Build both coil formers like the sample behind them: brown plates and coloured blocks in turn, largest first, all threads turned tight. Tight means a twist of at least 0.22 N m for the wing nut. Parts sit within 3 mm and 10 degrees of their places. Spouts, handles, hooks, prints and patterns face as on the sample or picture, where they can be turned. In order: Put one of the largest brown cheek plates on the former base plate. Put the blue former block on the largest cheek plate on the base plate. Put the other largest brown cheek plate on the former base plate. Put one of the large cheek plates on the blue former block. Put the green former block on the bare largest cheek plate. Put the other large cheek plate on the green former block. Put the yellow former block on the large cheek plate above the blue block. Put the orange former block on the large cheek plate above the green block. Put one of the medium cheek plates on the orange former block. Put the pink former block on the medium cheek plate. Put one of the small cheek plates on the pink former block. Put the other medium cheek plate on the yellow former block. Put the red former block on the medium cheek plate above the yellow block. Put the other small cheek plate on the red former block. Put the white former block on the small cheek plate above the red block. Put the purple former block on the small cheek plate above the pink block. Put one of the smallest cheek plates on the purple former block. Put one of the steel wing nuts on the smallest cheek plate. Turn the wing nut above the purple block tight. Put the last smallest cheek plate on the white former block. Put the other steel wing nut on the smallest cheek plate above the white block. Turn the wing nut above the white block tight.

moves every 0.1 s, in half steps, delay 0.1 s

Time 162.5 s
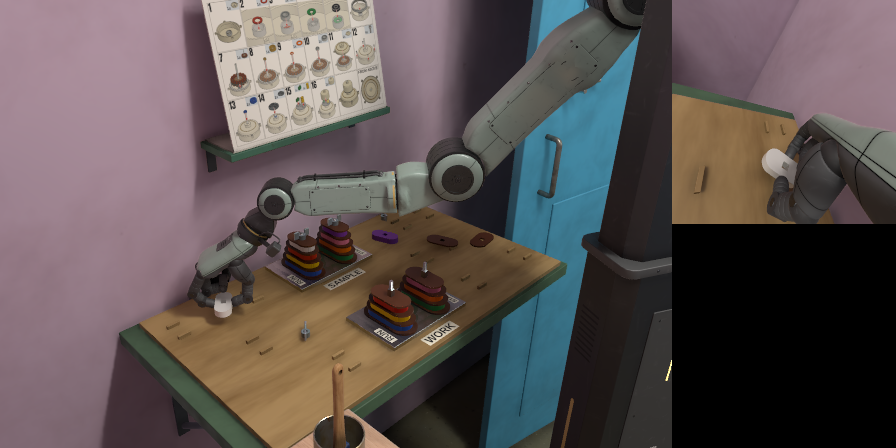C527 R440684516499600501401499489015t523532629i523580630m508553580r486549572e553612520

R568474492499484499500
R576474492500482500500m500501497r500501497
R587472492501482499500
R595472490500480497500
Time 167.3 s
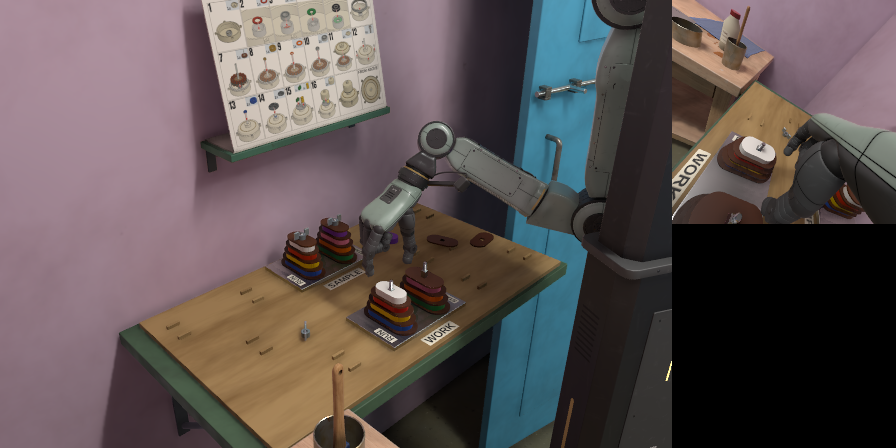C527 R523663524500600497413499450049t521509648i520603649m508552589r487548579e622635515

R504512589500536497500
R504514589499536499500
R505516588499536499500
R505516588499536499500
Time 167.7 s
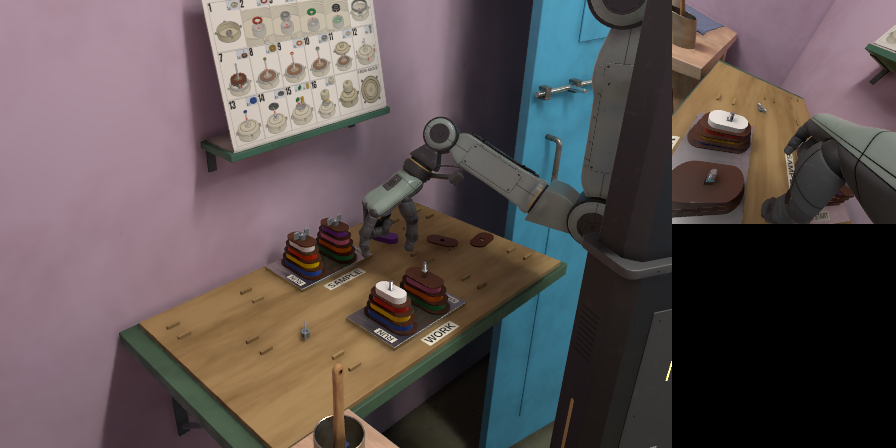C527 R525666543500600495403499476052t520508648i520605649m508552589r487548580e621635514

R504516589500536500500
R504518589500536500500
R505518588499536499500
R507518589499536499500
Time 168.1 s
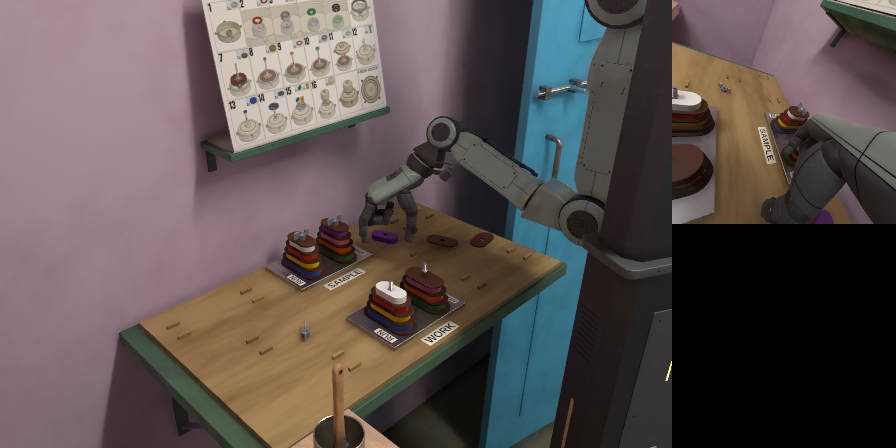C527 R525669560499600493400499500052t520508648i520605649m508552589r487548580e619635515

R505520590500536500500
R504520589500536500500
R504520586500536500500
R504522578499534501500
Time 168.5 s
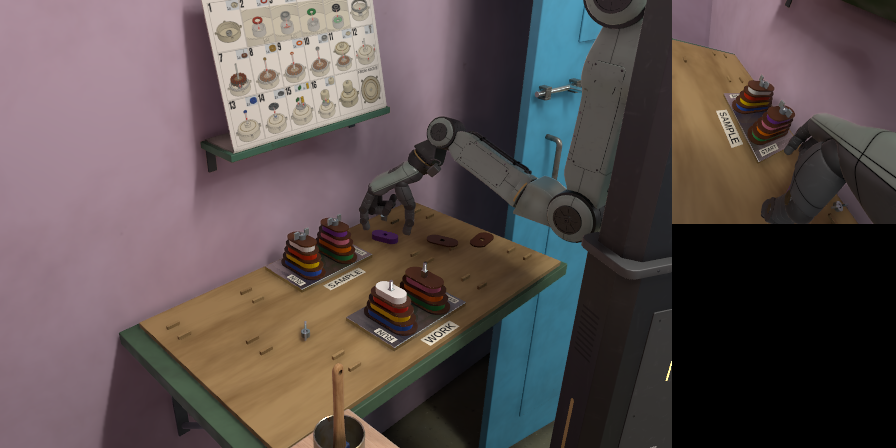C527 R527673582497600491405500530052t520508648i520605649m508552589r487548580e615635519

R505520568499528501500
R503518549501520501500
R501516534503514500500
R500510514
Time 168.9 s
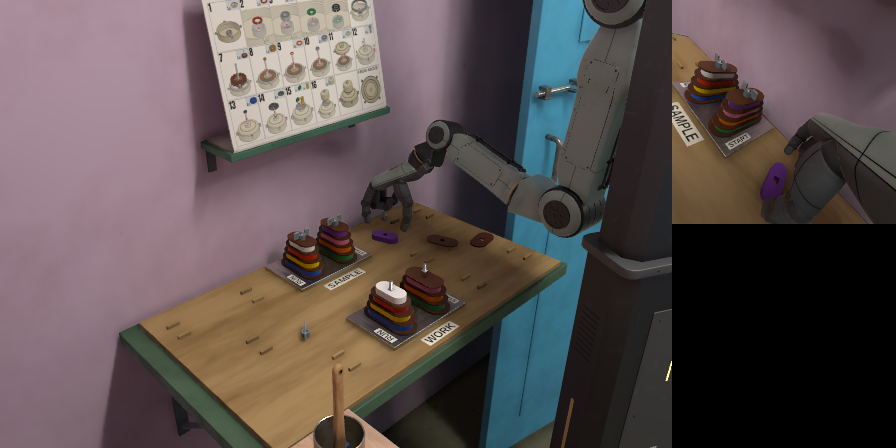C527 R527678595494599490412500547052t520508648i520605649m508552589r487548580e612635524

hold
R500500500
hold
R500500500
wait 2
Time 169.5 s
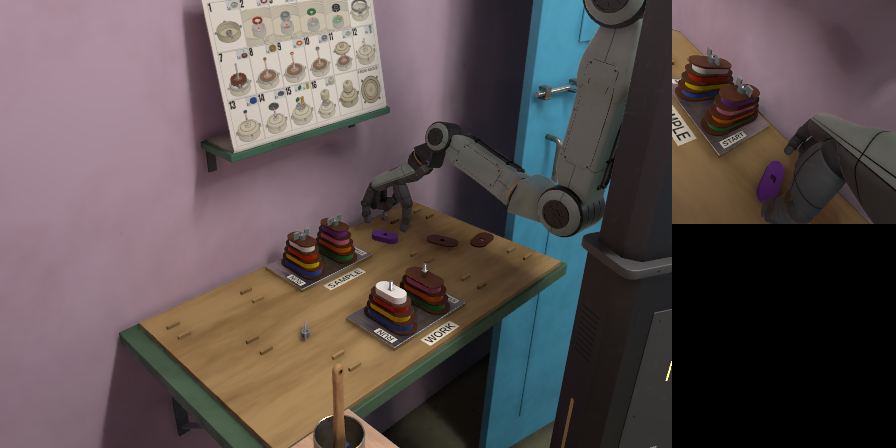C527 R527679596495599491413500549052t520508648i520605649m508552589r487548580e612635524

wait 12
R500512500
R500526500
R500532500
R500532500
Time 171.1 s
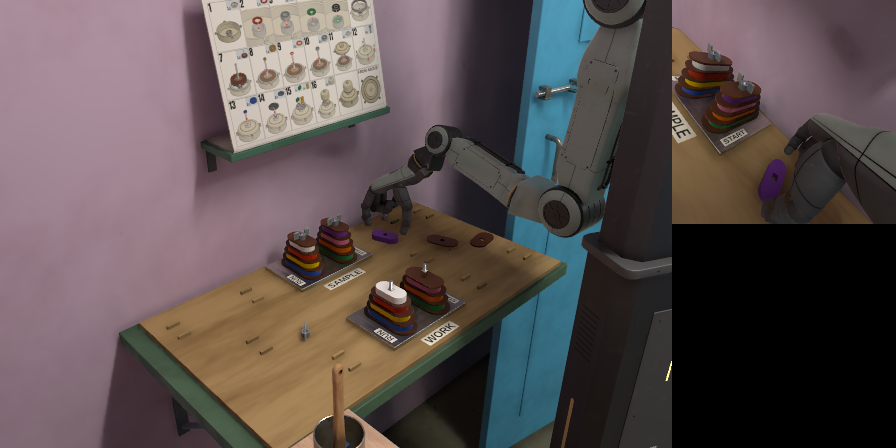C527 R527681596495599491413500549052t520508648i520605649m508552589r487548580e612635524

R500524500
R500514500
R500506500
Ri500500501
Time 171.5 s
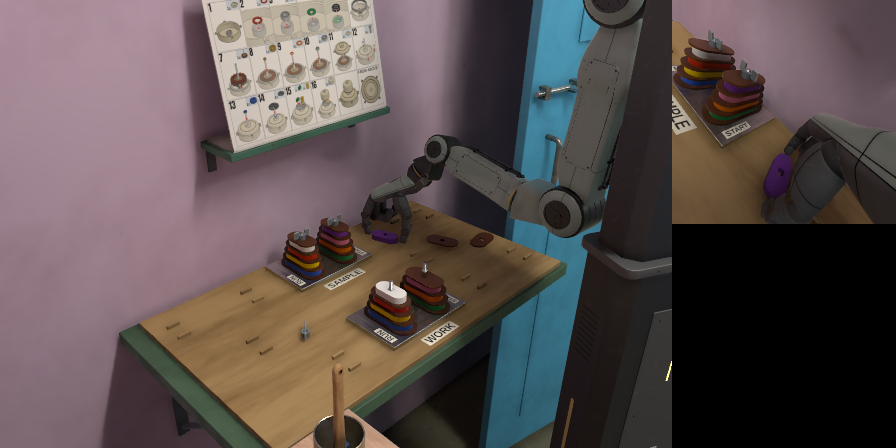C527 R527687597495599491413500549052t520507648i520605649m508552589r487548580e612635523

hold
Rt500505497i500493495
R500504500t500508492i500496499
Ri500496496
Ri500496493
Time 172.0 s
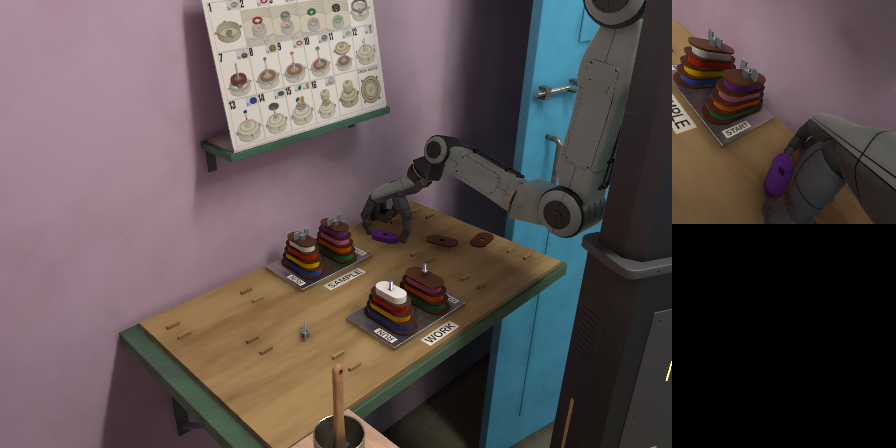C527 R527687596495599491413500549045t520512645i519600647m508552589r487548580e612635523

Rt499503500i500497500
Rt500506501i501494502m500500498r500500498
Rt500509500i501491503m500500496r500500496
Ri501489500
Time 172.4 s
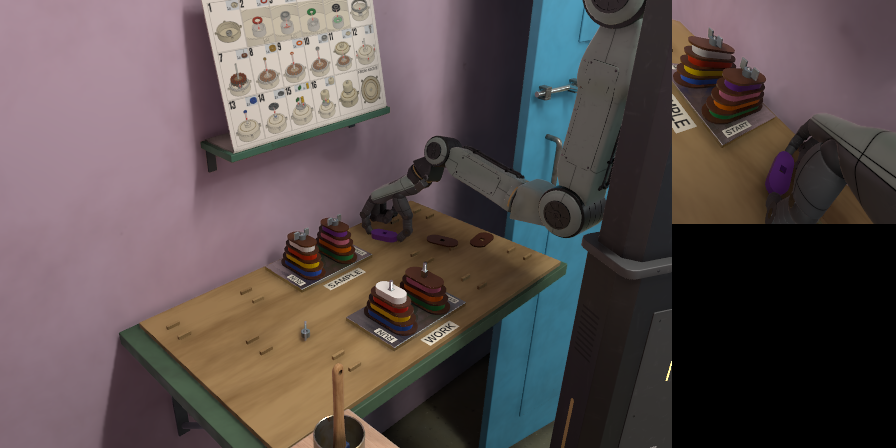C527 R527687597495599491413500549042t520515642i519600646m508552589r487548579e612635523

Rm500500496r500500496
Ri501490499m500500496r500500497
R500502500m500500496r500500497
Rt499505498m500500496r500501497
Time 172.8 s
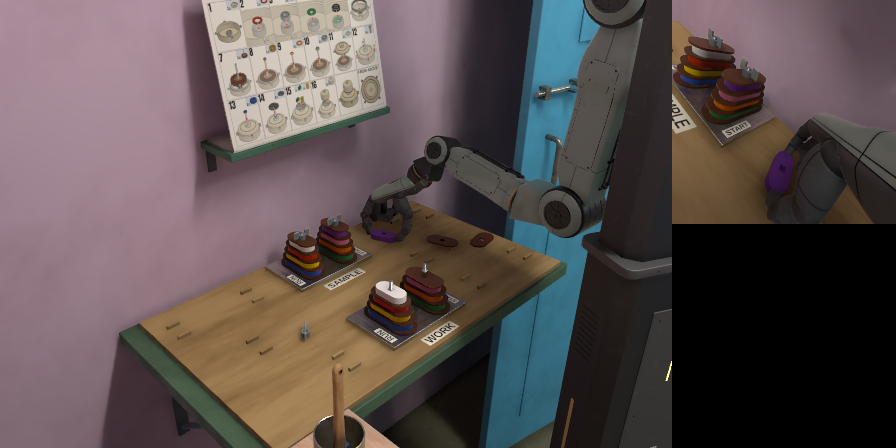C527 R527687597495599491413500549040t520518643i519601647m508553584r487548575e612635523

hold
Rt499504498m500500496r500501497
hold
R500490500m500501497r500501497
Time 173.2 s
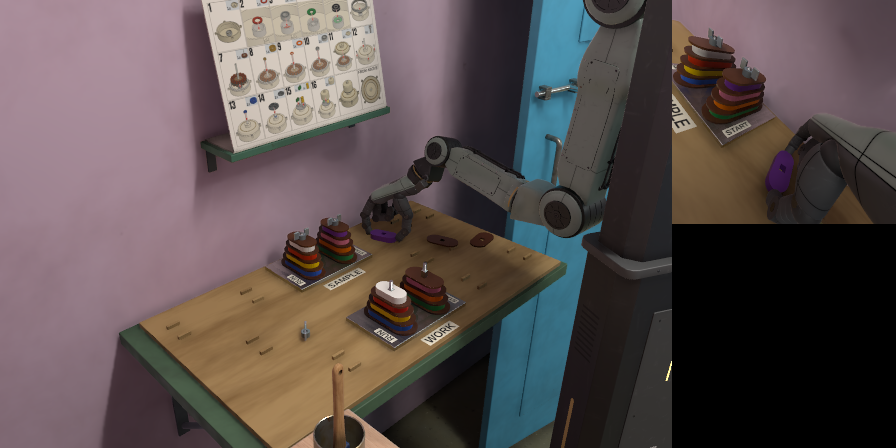C527 R527687597494599491413499549040t520518643i519601647m508553579r487549571e612635523

R500472497
R501448493
R504426487r500502499
R505414474500502500500
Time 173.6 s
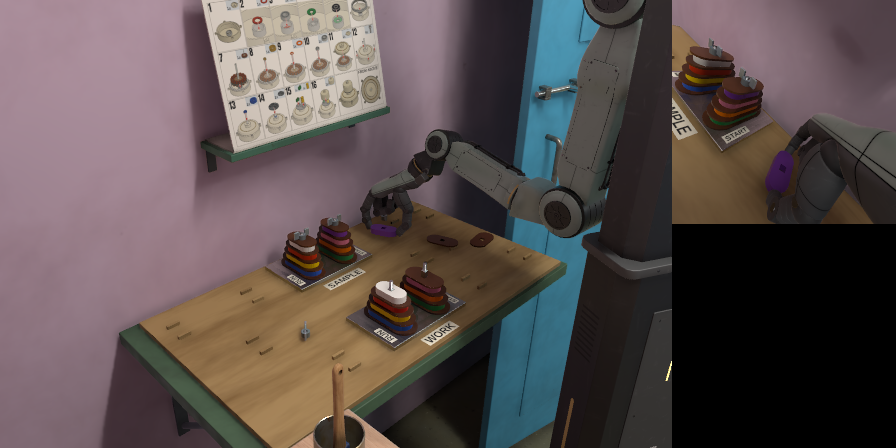C527 R527681596494599491413499549040t520518642i519601647m508554576r486550568e612635523

R510412457500506500500
R514418439499508499500
R518432423499510499500
R520446412500512500500
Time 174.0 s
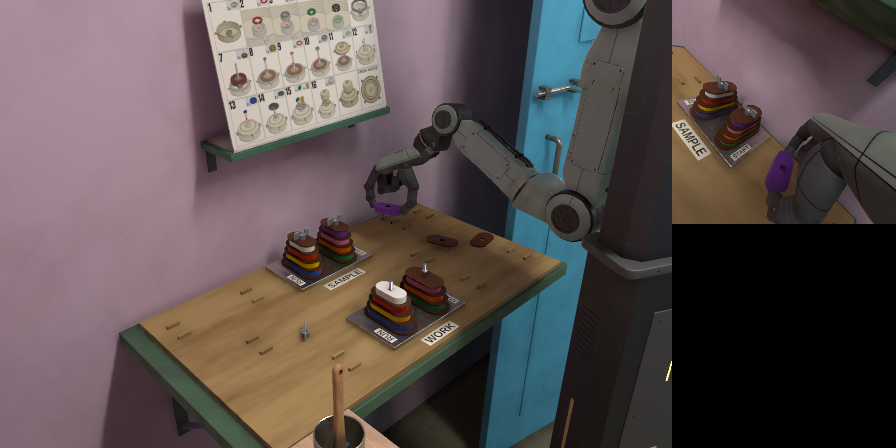C527 R530662587494600492415499552040t520518642i519601647m508554576r486552567e615635519

R520458403499512501500
R521470402497512500500
R523482403499512499500
R519488408499512499500
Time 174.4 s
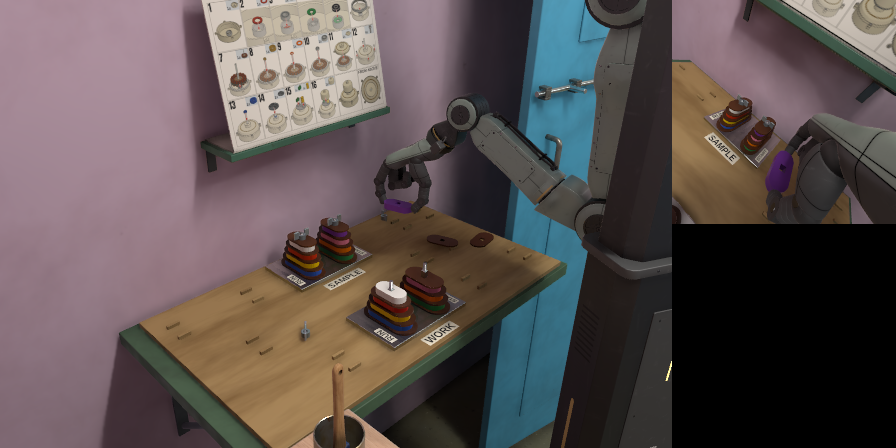C527 R534652567493600493420498560040t520518642i519601647m508554576r486552567e626635510

R517492417497510500500
R516496425497508500500
R515498432499508499500i501488499
R514500436499508499500
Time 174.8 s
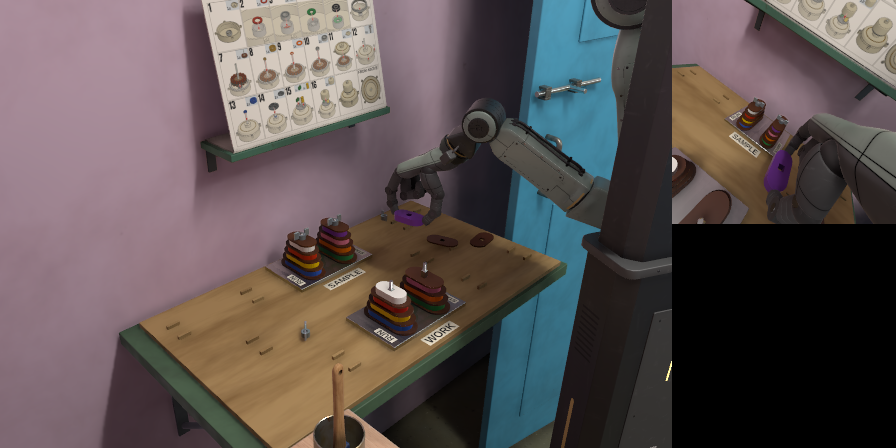C527 R538650548492599494426499567040t520518642i519600647m508554576r486552567e640632508

R514504439500508500500i501490500
R512506440500508500500
R513514443497508500500
R513522443497506500500
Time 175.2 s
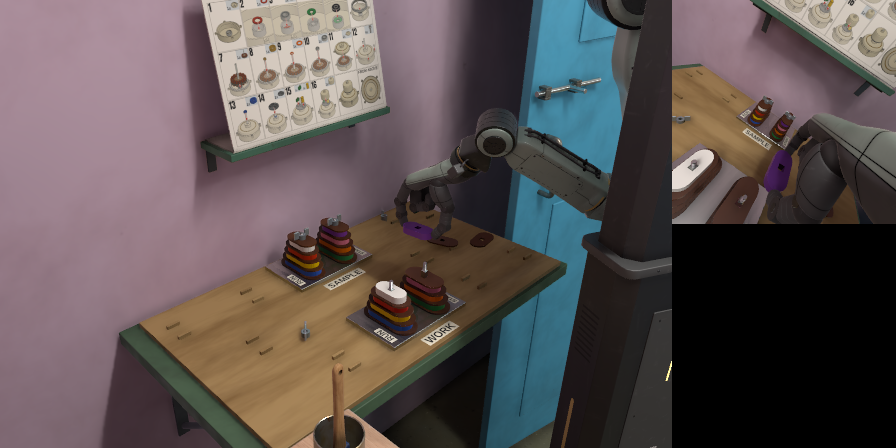C527 R541651534492600495430498572040t520518642i519600647m508554576r486552567e648630515

R510530452499504499500
R506532470
R501526487500502500500
R501512496
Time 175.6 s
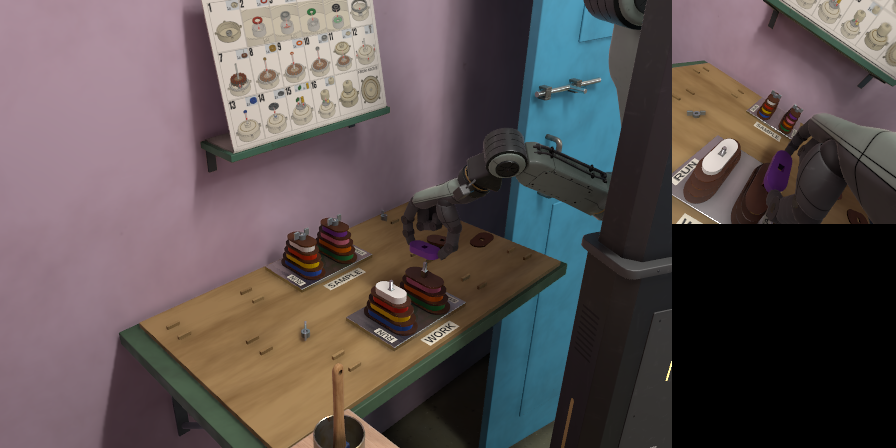C527 R543657524492600495433498574040t520518642i519600647m508554576r486552567e651629523

hold
hold
R500500500499500499500
hold
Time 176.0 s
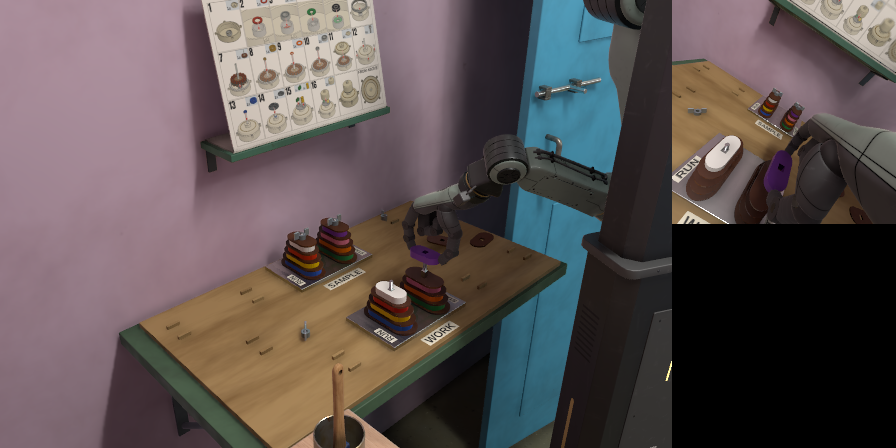C527 R543658524492600495434498575040t520518642i519601647m508554576r486552567e652629524

hold
R500506503
R502512504501500501500
R503516503
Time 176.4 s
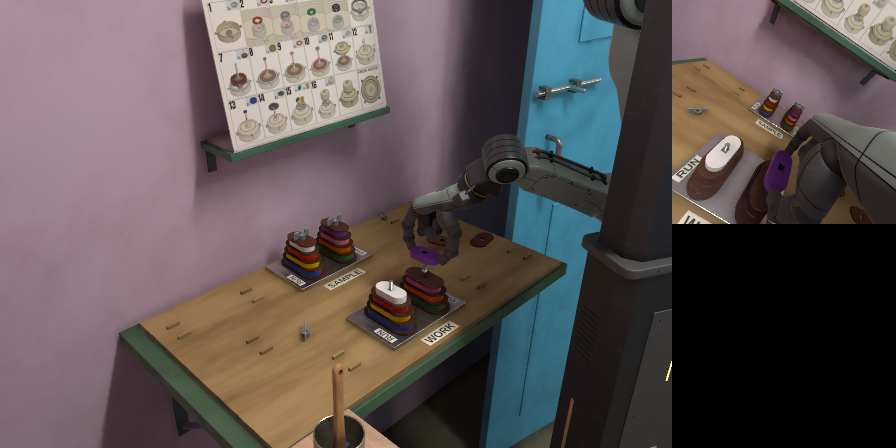C527 R543659524492600494434499575040t520518642i519601647m508554576r486552567e652629523

R501518501
R500524500
R499530499
R500530500
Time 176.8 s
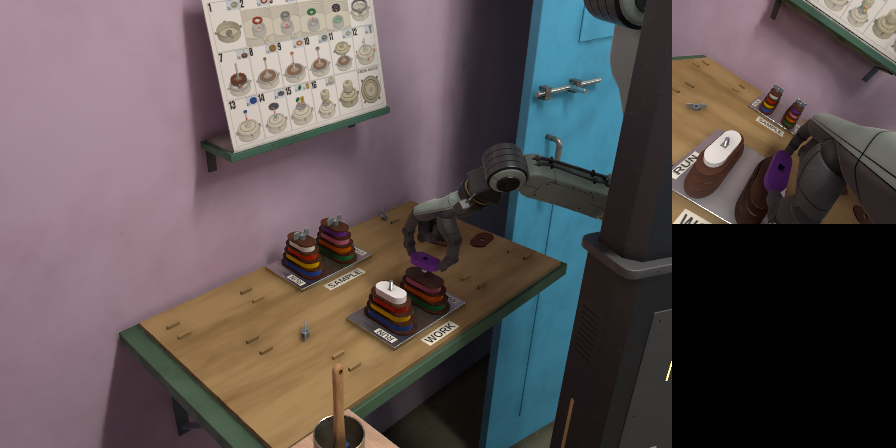C527 R544663524492600495434498575040t520518642i519601647m508554576r486552567e654628524

R501526501
R500518500
R500510500t499503499i501492499
R500502500t500501500i500497500
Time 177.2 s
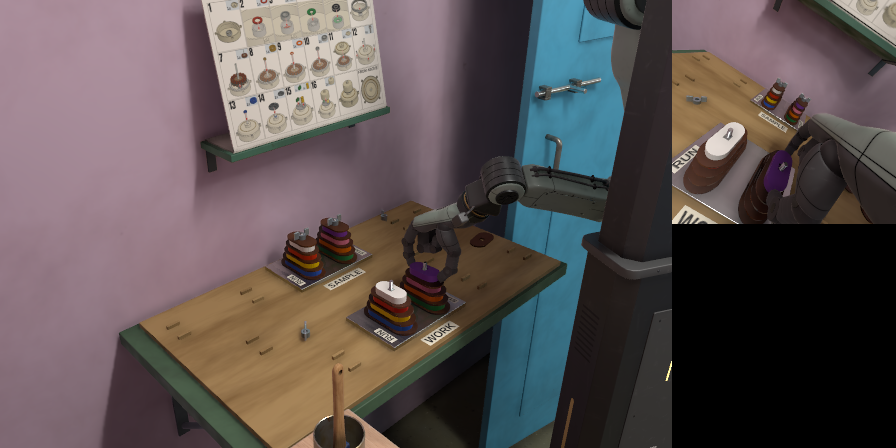C527 R544669524492600495434498575040t520518642i519601647m508554576r486552567e655628524

R500496500t500500501i500500501
R500494500t500499502i500501502
R500496500t500500502i500501503
R500498500t502500502
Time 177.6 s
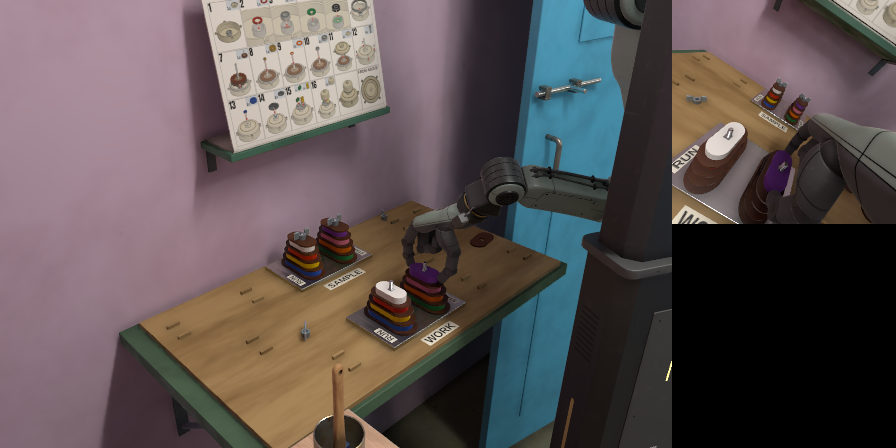C527 R544669524492600495434498575042t520517643i519602648m508554576r486552567e655628524

Rt500499504i500502501
Rt499493504i501504500m500499504r500498503
Rt502492503i500503500m500499508r500497507
R500496500t500495500i500498500m500499513r500497512
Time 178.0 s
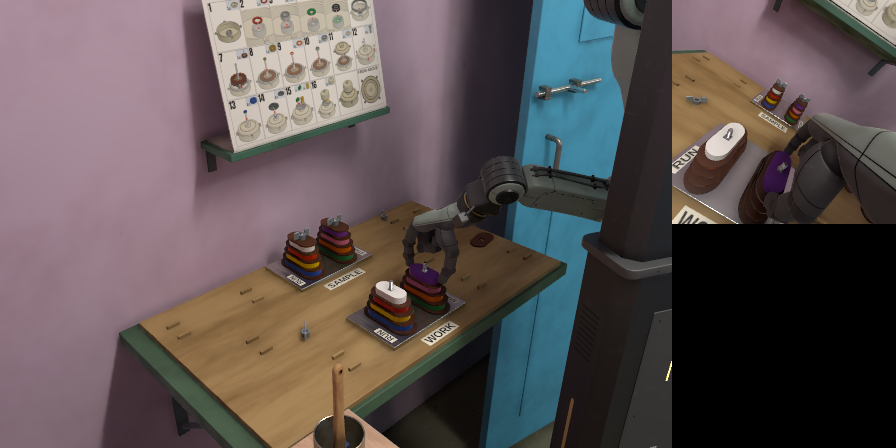C527 R544669524492600495434498575046t520514648i519605650m508553577r487552568e655628524

R503484503500502500500t500504493i500493496
R505468513500508500500t500511484i501490490
R511460538499522501500t501512481i501490485
R520460563499536501500t501505490i502491485
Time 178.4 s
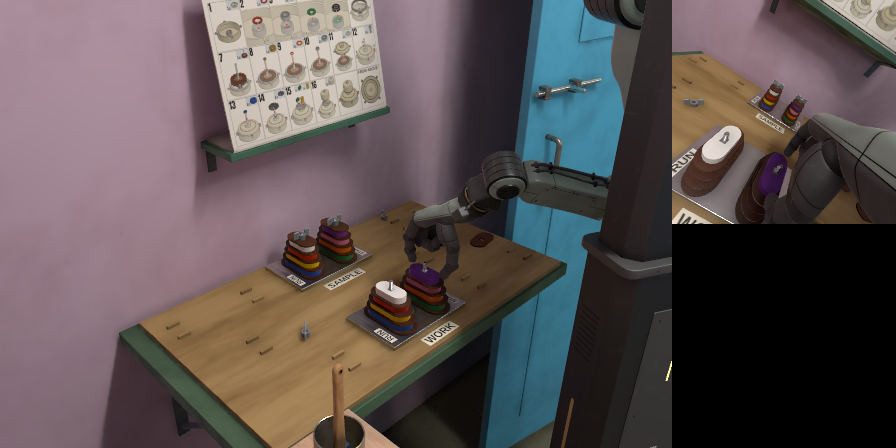C527 R544665525491600495436498576040t520516642i520598646m508552589r487549580e654628524

R526468583500546500500t501504494i501496492
R528476595500554500500i500500499
R531484601500558500500t501505497i500499501m500500499r500500499
R531490601501558501500t500499499i501499498m500501500r500499500
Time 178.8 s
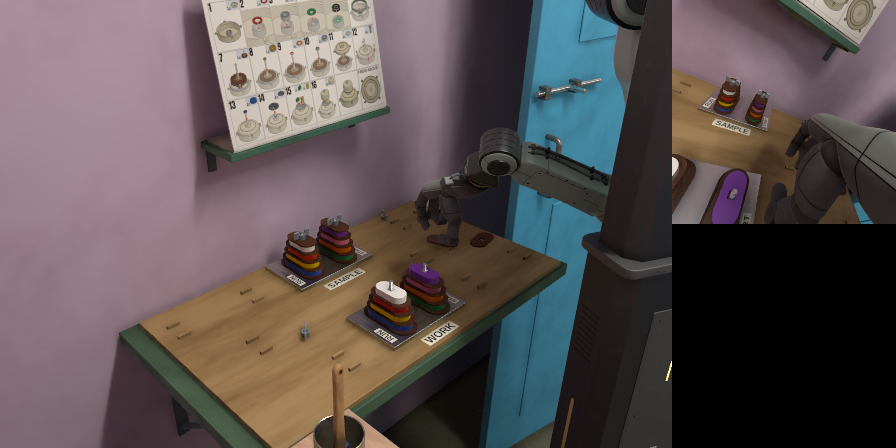C527 R549658543489599497464499593028t522524629i521590632m508552590r487549580e652629516

R530498602501558501500t499498502i500499500m500501500
R530506602501558501500t500501500i501497497m500500499r500500499
R531518601503556500500t500501500i500499499m500499500r500501500
R531532595503554500500t500501500i500499499
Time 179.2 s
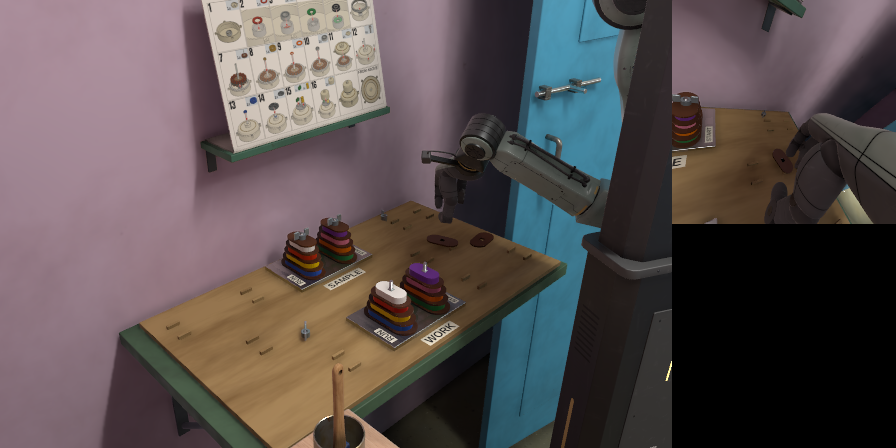C527 R556657565487599501507500600028t522524630i522589632m508553589r487548580e642632508

R525552584503550500500t500499500i500501500m500500501r500500501
R520568572503540500500
R514576549503528500500
R509576528503518500500
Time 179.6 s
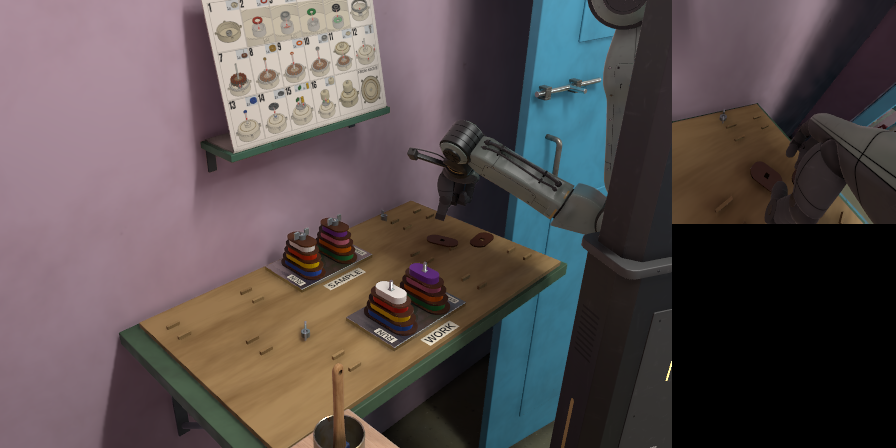C527 R562668584487599506542500591027t522525629i522588631m508552590r487549580e631634508

R505562513
R502542504
R500522500
R500508500500502500500
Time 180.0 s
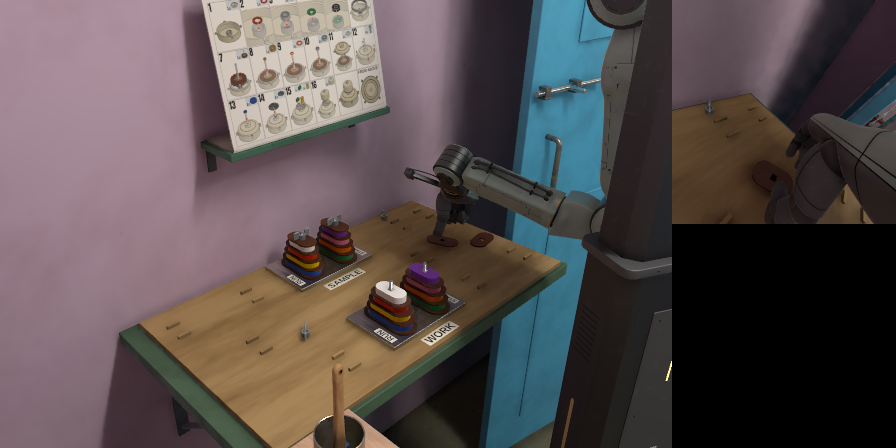C527 R563681588488599508549499587027t522524629i522588630m508553590r487548580e630634508

hold
R500498500500500500500
R500500500
R500512500
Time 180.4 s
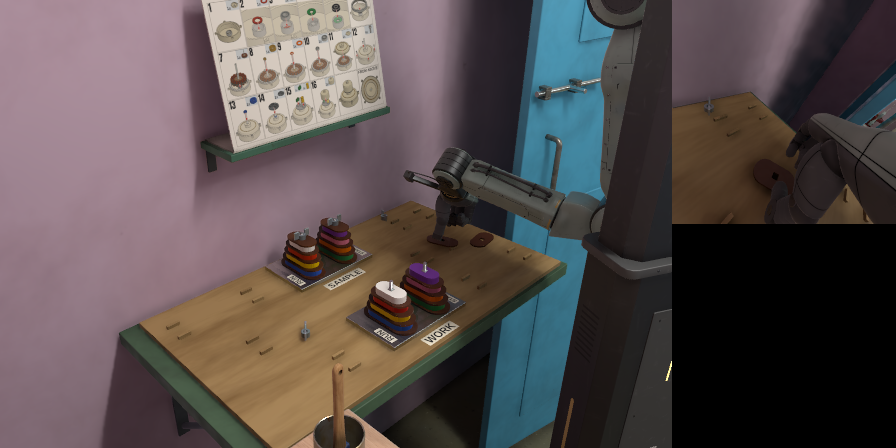C527 R563682588488599508550499587027t522524629i522588630m508553590r487548580e630634508

R500524500
R500532500
R500534500
R500524500
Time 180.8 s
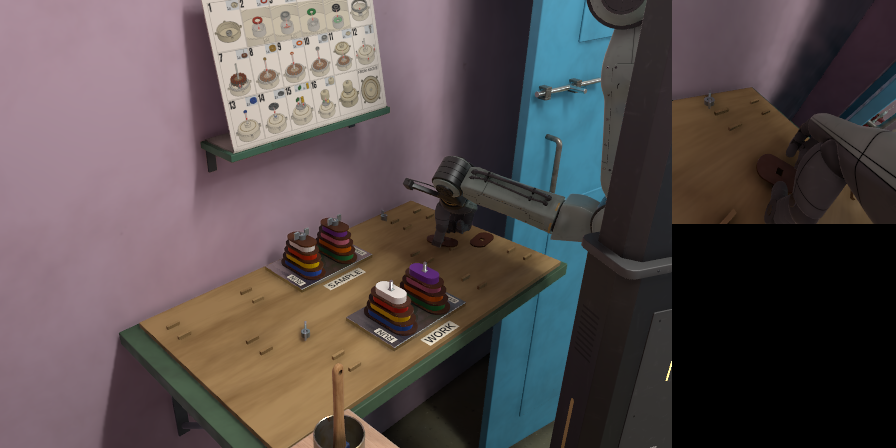C527 R563688588488599508550499587027t522524629i522588630m508553590r487548580e631634508

R500512500t500502500i500498500
R500506500t500505500i500495500
hold
R500496500t500504500i500495500
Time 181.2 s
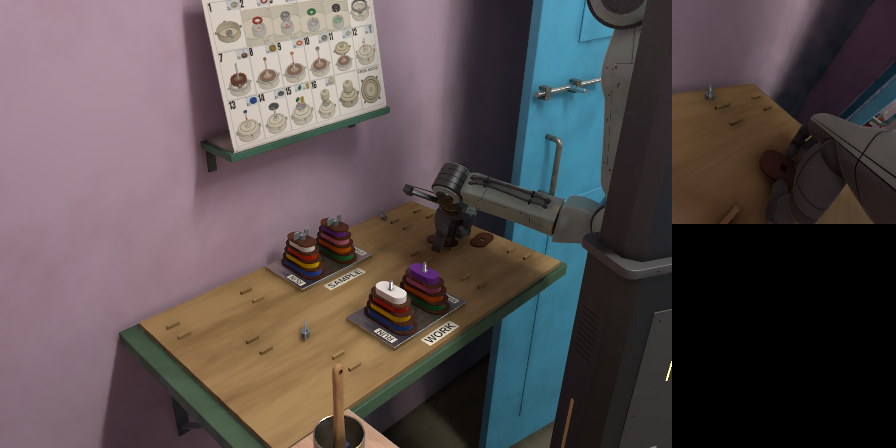C527 R563690588488599508550499587023t522527629i522586631m508553590r487548580e631634508

R500494500t500501499i500498499m500500499r500500499
R500496500t501506498i501493497m500500497r500500497
Rt501511496i502489495m500499496r500500496
Rt501512496i502489495m500500496
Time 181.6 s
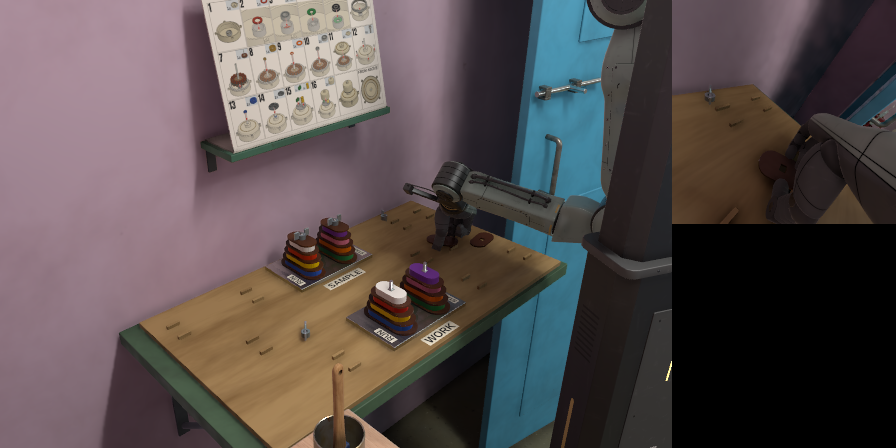C527 R563690588488599508550499587021t522528629i523583630m508553588r487549578e631634508

Rt501514496i502488496m500500496r500500497
R500496500m500500496r500500497
R500480500m500500496r500500497
R500460500500498500500i502488496m500500496r500501497
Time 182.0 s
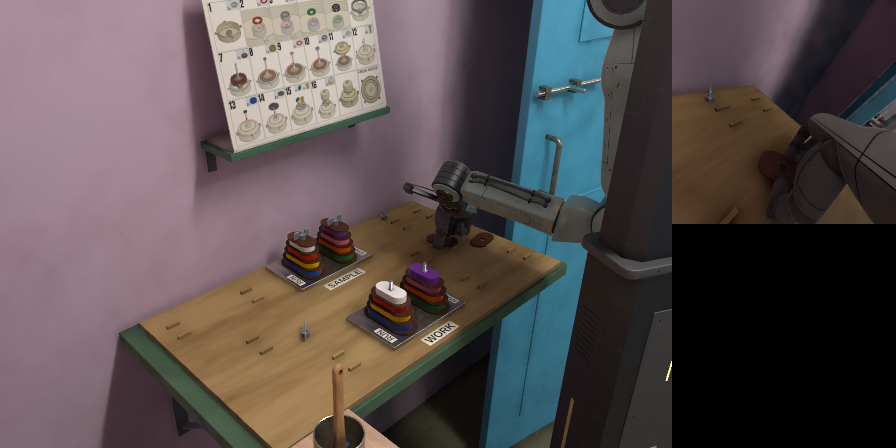C527 R563689588488599508550499587020t522529630i523583630m508552583r487549574e631634508

R496436496500492500500t502514494m500500496r500501497
R488418492500486500500
R477408484500474500500m500501497r500501497
R467408477500460500500
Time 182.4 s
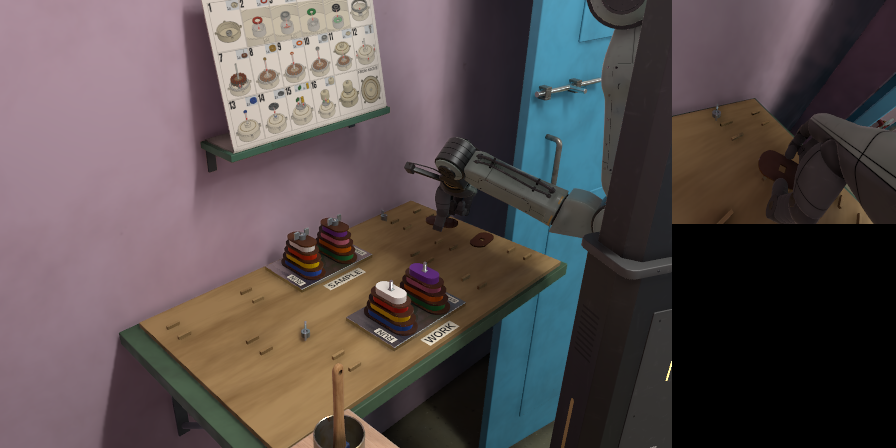C527 R561673587487599507542499591020t522528630i523583630m508552578r487550571e631634508

R462418470500450500500
R461432466500444500500m500501499r500501498
R462446464499442501500
R464458463499442501500
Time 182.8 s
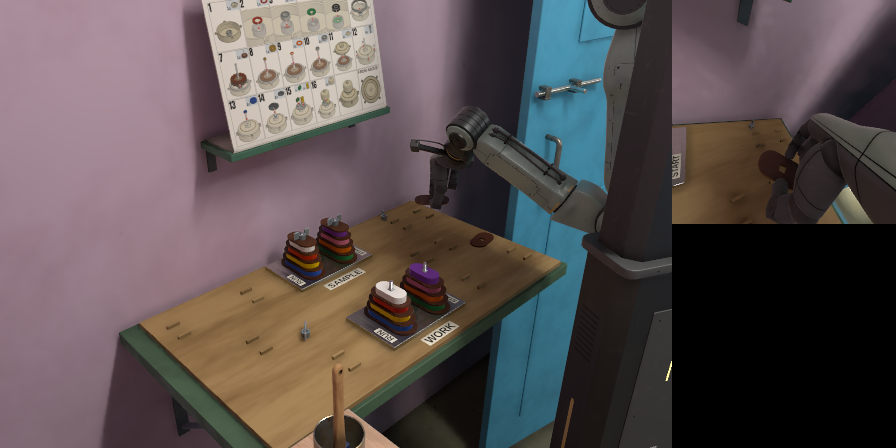C527 R553656579486599502505499600021t522528630i523583630m508554576r486551568e632634508

R466466463499442501500
R468470461499442501500
R471474461499442501500
R473480461497442500500
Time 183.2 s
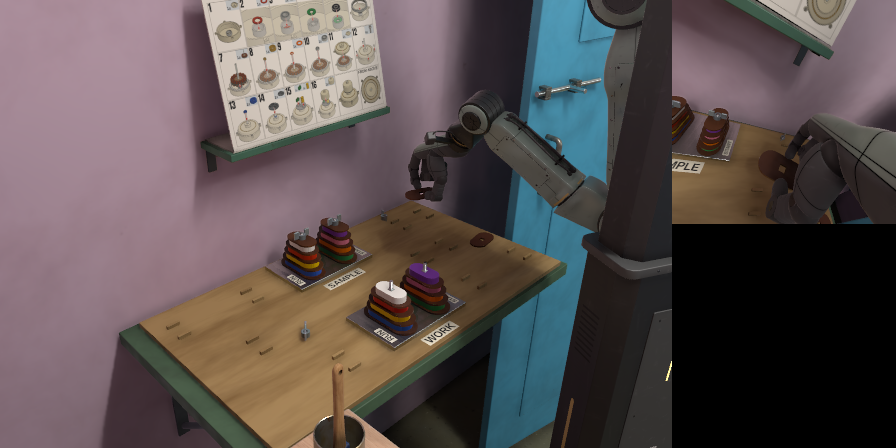C527 R547649572487599496466499594021t522528630i523583630m508554576r486551567e633633507

R478482460497442500500
R479484458499442501500
R480486457499442501500
R482490455497442500500
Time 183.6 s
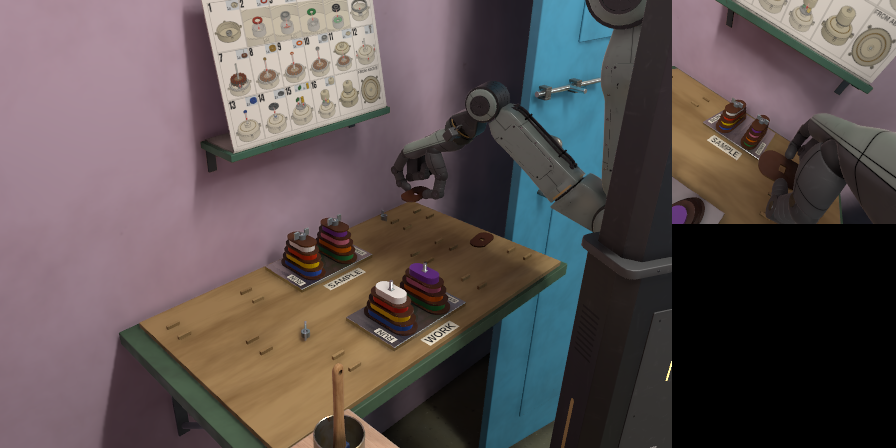C527 R542645562490599490429500570021t522528630i523583630m508554576r486551567e631634506

R487492455497442500500
R489494454497442500500
R492496454497442500500
R494498451496442499500
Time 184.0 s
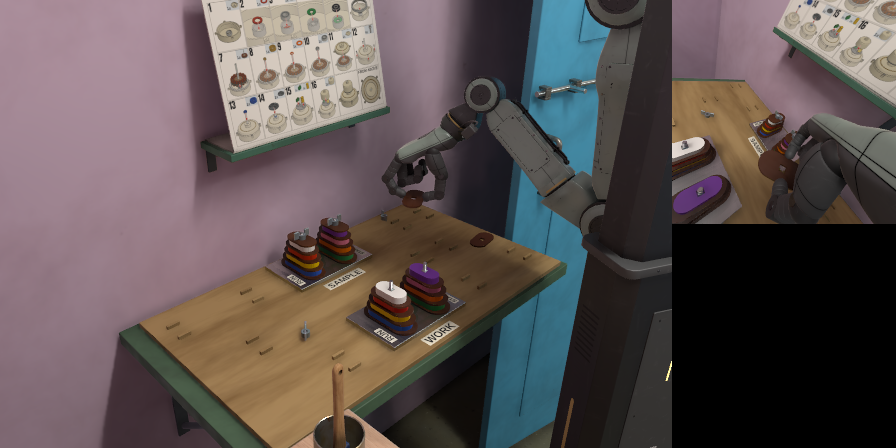C527 R539643551496599487404500528021t522528630i523583630m508554576r486551567e627634509

R497502451496442499500
R499506449497442500500
R503510448497442500500
R507518446497442497500
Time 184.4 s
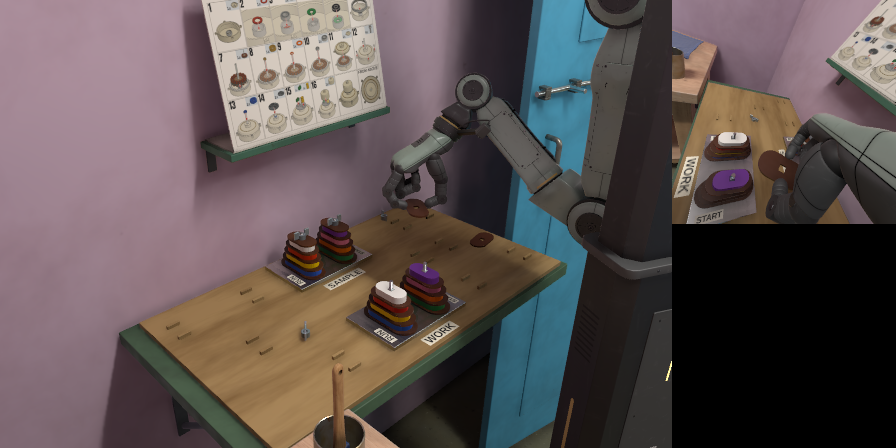C527 R538643540503599486401500483021t522528630i523583630m508554576r486551567e622635513

R507532446497444497500
R508546447499446499500
R510560457499456499500i501488497r500501500
R510568469497468500500
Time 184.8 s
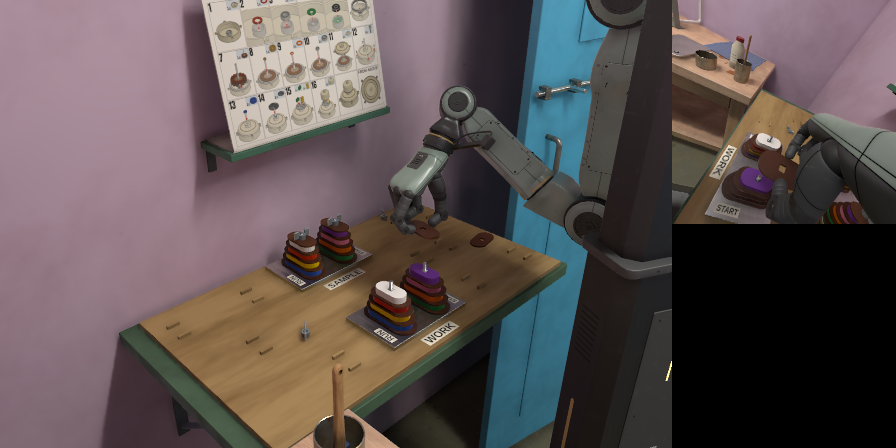C527 R540651528509599489417502444021t522528630i523583630m508554576r486551567e621635514

R507558481497484500500
R503542491499494499500
R501522499
hold
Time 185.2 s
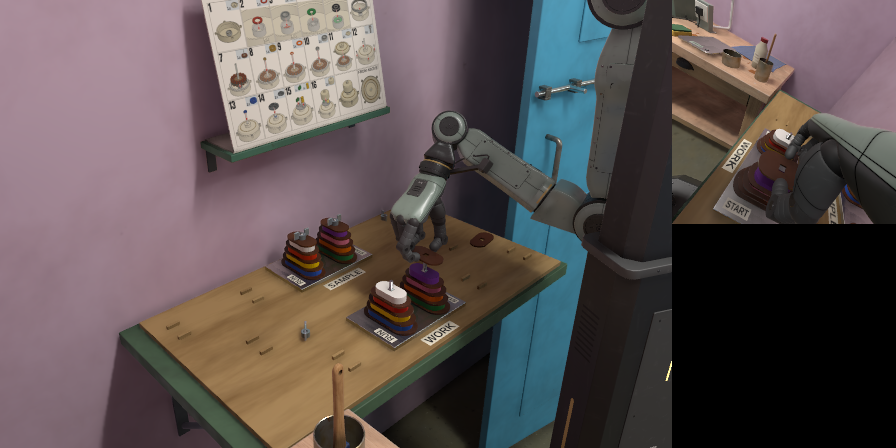C527 R542663525511599489424502435021t522529629i523583631m508554576r486552567e624635513

hold
hold
R499506501499500499500
R497512500496500499500
R499516499
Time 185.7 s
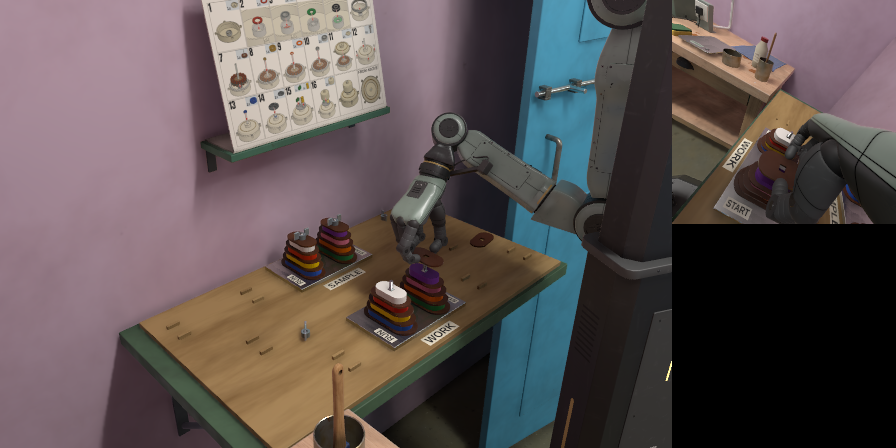C527 R542663525512599489424502435021t522529629i523583631m508554576r486552567e624635512

R500518500500502500500
R500522500
R500524500
R500518500
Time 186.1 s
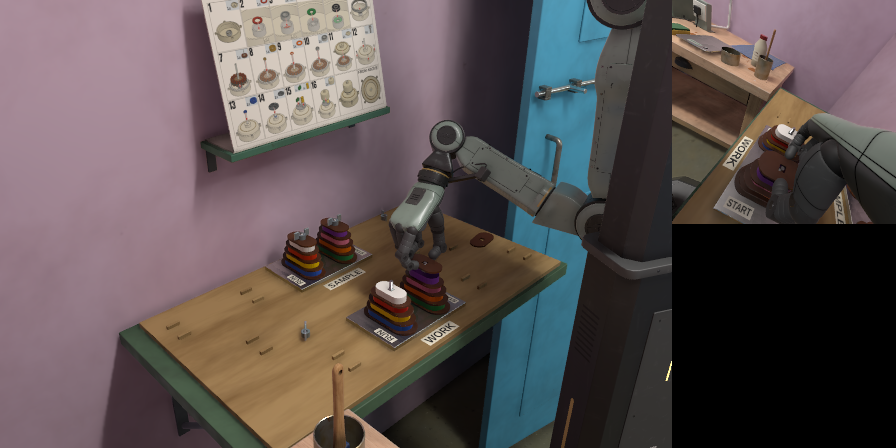C527 R541667525512598487423501436021t522529629i523583631m508554576r486552567e625635512

R500512500t501511496i502490497
R500504500t500504499i500497499
R500498500t500499500i500501500
R500496500
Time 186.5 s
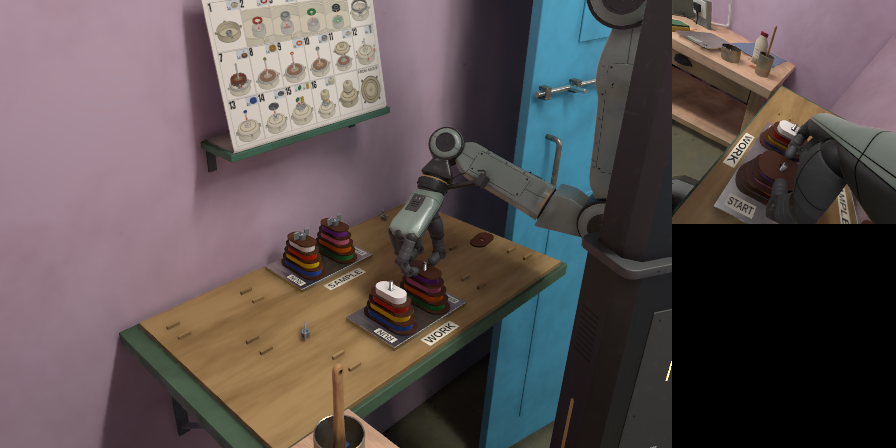C527 R541670525512598487423501436021t522529629i523583631m508554576r486552567e625635511

Rt500498500i500501500
Rt500497500i500503500m500499503r500499502
Rt500496500i500505500m500499507r500497507
Rm500500507r500497508
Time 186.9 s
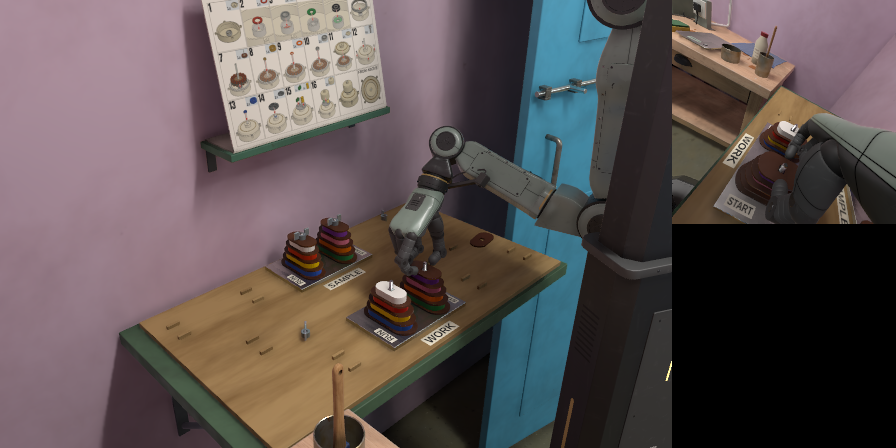C527 R541670525512599487423501436023t522527629i522585631m508554577r486552568e625635512

Rm500500507r500498508
R501498501i500500499m500499506r500499506
R500492506m500499505
R499488516501498501500t500500499
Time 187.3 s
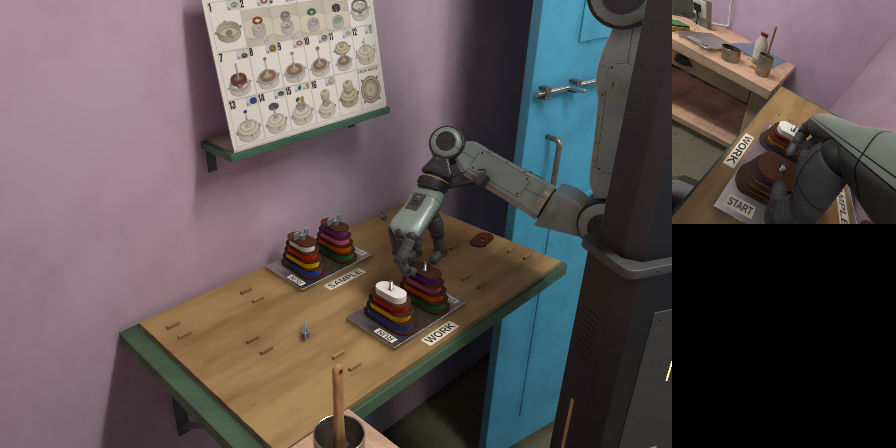C527 R541670525512599487423501436028t522524629i522589631m508553586r487548577e625635511

R497492541504498504500m500500502r500500501
R493498565507498507500
R491504585512498508500
R490508598513498510500
